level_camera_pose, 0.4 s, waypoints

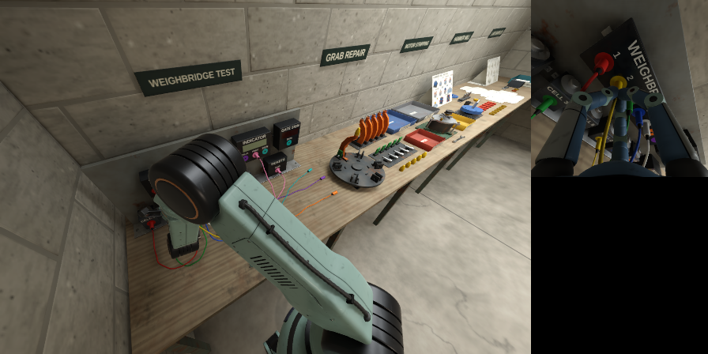R -367 511 455, -52 9 85, 72 -49 49, 2, tips 0 -10 146, 4 3 144, -9 7 147. Base. Camera 1567, 0 69 72, 100 0 0
R408628364448509585572451549002t500500500i500500500m500500500 B500500500

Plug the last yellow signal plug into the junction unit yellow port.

R408628364448509585572451549023t500489500i512507502m493502499
